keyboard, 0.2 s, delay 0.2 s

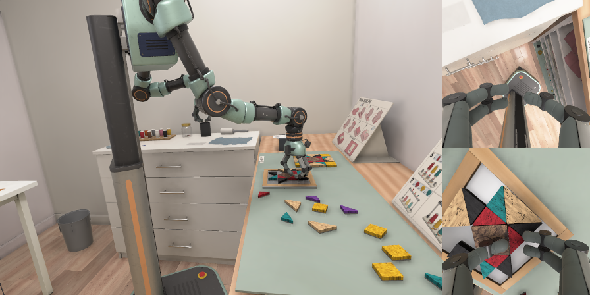R 258 362 917, 0 100 0, 55 0 -83, 20, tips 0 -20 130, 12 17 131, -12 17 131. L -112 180 1361, 1 100 0, 81 -1 -58, 22, tips 0 20 130, 12 -19 131, -12 -19 130. Base. Camera 390, -2 24 97, 100 8 0

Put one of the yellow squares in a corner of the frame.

R> r10 e1 z9 thumb 0 -7 0 index 0 7 0 middle 0 7 0
